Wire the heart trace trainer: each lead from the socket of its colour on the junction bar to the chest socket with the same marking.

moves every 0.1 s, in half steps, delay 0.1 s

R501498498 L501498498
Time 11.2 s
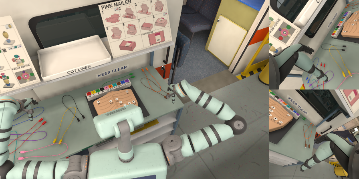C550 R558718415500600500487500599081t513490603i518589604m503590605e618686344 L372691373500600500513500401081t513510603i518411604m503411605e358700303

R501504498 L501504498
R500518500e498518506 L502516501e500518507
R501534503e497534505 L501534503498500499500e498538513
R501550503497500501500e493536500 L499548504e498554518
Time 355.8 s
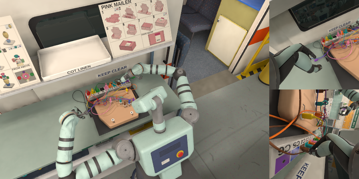C550 R472754483442567546437499423000t511533605i514543605m505536559e581721463 L420730391524594522558505418016t513481604i513441605m505464562e420731301

R514488490i498518500 L445540545489514548500
R528478476m500500501 L442540547488516547500
R547448466i499504500 L442540547488518547500
R563420463499502502500 L442538547486518549500
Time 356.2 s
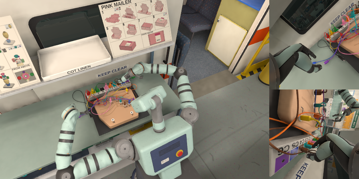C550 R474752481442567546437499423015t512520605i513560605m505536562e584718462 L408739400497599514546514412016t513481604i513441605m505464562e418728305

R580414474496508502500i500498500 L444536544485520548500
R594424493496512502500 L448534542484522545500
R606448514494514501500 L453528538483522544500
R616470525493516503500 L459522535483522544500
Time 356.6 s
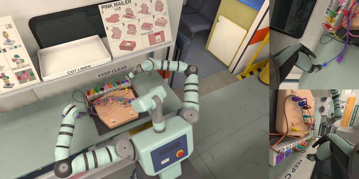C550 R491735476444567549432497426016t512519605i512560605m505536562e601709457 L394747409465594506527516405016t513481604i513441605m505464562e415724312

R622486527495516504500e597512467 L467526531481524543500
R624494523496514502500e595516460 L472536524482526541500
R624496521497514501500 L474550517484522535500
R623496518498514499500 L479558510488516525500
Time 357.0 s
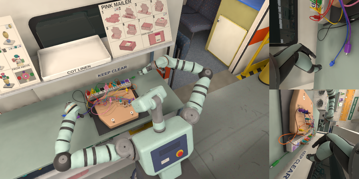C550 R516731482448567553425493435016t512519605i512559605m505536562e623711449 L385753416438579502505507400016t513481604i513441605m505464562e413723318

R624498513498512499500 L485548504492510516500
R625500512498512499500 L492528502497506508500
R625500512498512499500 L498510499
R624498509501512498500
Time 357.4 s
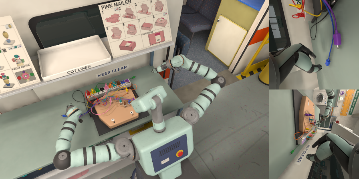C550 R543731485453567557419492443016t512519605i512559605m505536562e642718437 L381763418428570503496500400016t513481604i513441605m505464562e413723320

R626498506501514498500
R626500503499514497500
R624500499501516496500
R620500497502518494500e531528439
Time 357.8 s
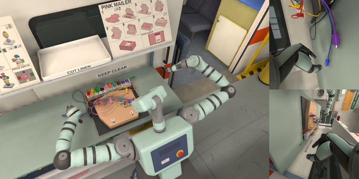C550 R574731487460567563413493452016t512519605i512559605m505536562e656725418 L381763418428570503496500400016t513481604i513441605m505464562e413723320

R608498491502516494500e525530449 L501498498499500502500
R591498487502516494500
R563498489502512494500
R533498494501506496500 L498498499
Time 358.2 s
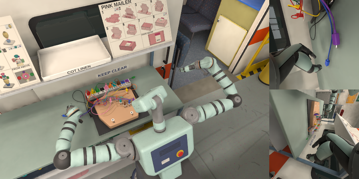C550 R594731486469567568408496462016t512519605i512559605m505536562e660730409 L381763418428569503496500400016t513481604i513441605m505464562e413722320

R514498497
hold
R501498498500502500500
hold
